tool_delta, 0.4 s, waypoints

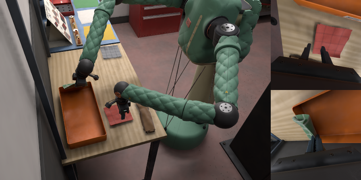R -306 1040 1034, -37 90 22, 18 31 -93, 4. L -22 1079 842, 0 100 1, -31 -1 95, 34. Base. Camera 2011, 4 72 70, 100 -5 0

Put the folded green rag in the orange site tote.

R514568515513500495496 L500500500 B500500500
